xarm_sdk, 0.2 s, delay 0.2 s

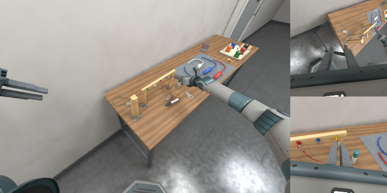R 871 -164 170, 75 49 -45, 49 -86 -12, 9. L 434 490 377, 46 -45 -77, 34 -71 62, 36. Base. Camera 133 9 755, 66 6 -75, 10 -100 0
right.set_servo_cartesian([871.3, -163.6, 170.0, -164.7, -62.0, 16.1])
right.set_gripper_position(63)
left.set_servo_cartesian([433.9, 489.6, 376.6, 141.2, -9.8, 33.4])
left.set_gripper_position(241)
base.move(0.0, 0.0, 0.0)

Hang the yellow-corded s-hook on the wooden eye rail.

right.set_servo_cartesian([880.8, -154.0, 178.5, -164.9, -62.0, 16.5])
right.set_gripper_position(31)
left.set_servo_cartesian([434.0, 489.6, 376.5, 141.2, -9.8, 33.4])
base.move(-0.1, 0.1, 0.0)
